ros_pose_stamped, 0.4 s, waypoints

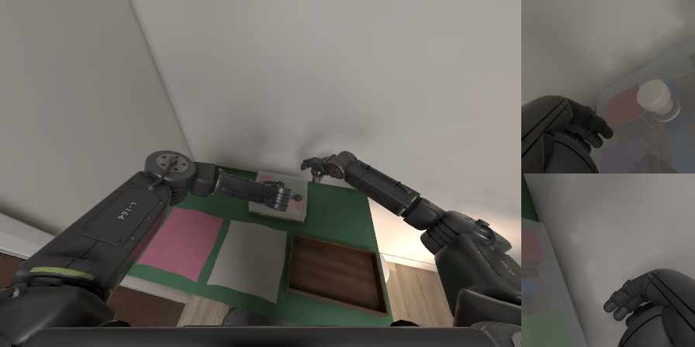R 612 -204 160, 10 2 -99, 91 41 10, 62, tips 13 2 104, 17 77 106, 4 77 105, -11 77 102, -23 75 91. L 531 -35 121, 10 6 -99, -97 -22 -11, 62, tips 12 -2 105, 18 -76 106, 3 -76 105, -11 -77 103, -24 -78 91. Base. Head 0 49. Camera 134 -3 719, 66 0 -75, 0 -100 0
right_pose: {position: {x: 0.6115, y: -0.2039, z: 0.1601}, orientation: {x: 0.544, y: 0.837, z: 0.035, w: 0.039}}
right_gripper: {position: 0.0622}
right_thumb: {thumb_x: 0.0127, thumb_y: 0.0017, thumb_z: 0.1044}
right_index: {index_x: 0.0174, index_y: 0.0765, index_z: 0.1056}
right_middle: {middle_x: 0.0036, middle_y: 0.0766, middle_z: 0.1055}
right_ring: {ring_x: -0.0108, ring_y: 0.0771, ring_z: 0.1019}
right_little: {little_x: -0.0227, little_y: 0.0755, little_z: 0.0915}
left_pose: {position: {x: 0.5312, y: -0.0355, z: 0.1208}, orientation: {x: -0.781, y: 0.622, z: -0.019, w: 0.053}}
left_gripper: {position: 0.0620}
left_thumb: {thumb_x: 0.0123, thumb_y: -0.0017, thumb_z: 0.1049}
left_index: {index_x: 0.0181, index_y: -0.0764, index_z: 0.1057}
left_middle: {middle_x: 0.0031, middle_y: -0.0762, middle_z: 0.1054}
left_ring: {ring_x: -0.0108, ring_y: -0.0771, ring_z: 0.1026}
left_little: {little_x: -0.0236, little_y: -0.0779, little_z: 0.0907}
base: {forward: 0.0000, left: 0.0000, turn_left: 0.000}
head: {pan: -0.001, tilt: 0.851}

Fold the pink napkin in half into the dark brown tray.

right_pose: {position: {x: 0.6111, y: -0.2032, z: 0.1605}, orientation: {x: 0.544, y: 0.837, z: 0.035, w: 0.039}}
right_thumb: {thumb_x: 0.0127, thumb_y: 0.0018, thumb_z: 0.1044}
right_index: {index_x: 0.0174, index_y: 0.0767, index_z: 0.1055}
right_middle: {middle_x: 0.0036, middle_y: 0.0770, middle_z: 0.1054}
right_ring: {ring_x: -0.0108, ring_y: 0.0768, ring_z: 0.1019}
right_little: {little_x: -0.0231, little_y: 0.0778, little_z: 0.0903}
left_pose: {position: {x: 0.5302, y: -0.0344, z: 0.1211}, orientation: {x: -0.781, y: 0.622, z: -0.019, w: 0.053}}
left_gripper: {position: 0.0622}
left_index: {index_x: 0.0181, index_y: -0.0766, index_z: 0.1056}
left_middle: {middle_x: 0.0031, middle_y: -0.0764, middle_z: 0.1054}
left_ring: {ring_x: -0.0108, ring_y: -0.0772, ring_z: 0.1026}
left_little: {little_x: -0.0235, little_y: -0.0780, little_z: 0.0909}
base: {forward: -0.0095, left: -0.0014, turn_left: 0.116}
